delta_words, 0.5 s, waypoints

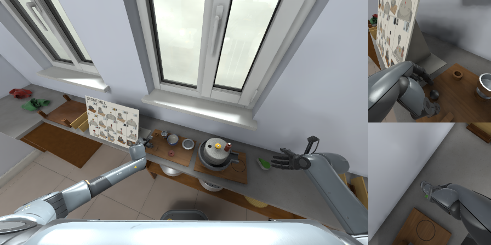R 456 603 278, -64 58 50, 68 73 1, 9, tips 71 87 86, 30 109 119, 6 116 126, -18 110 120. L -243 753 433, 37 87 32, 78 -11 -62, 26, tips 16 -17 124, 26 -76 125, 6 -44 75, -13 -40 66. Base. Head 0 50. Camera 783, 0 77 64, 100 0 0

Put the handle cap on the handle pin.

R right 0 open 1t500500500i500499500m500500500r500500500 L right 2 down 7 away 3 tipaway 0t500500500i500500500m500500499r500500500 B500500500 E501500
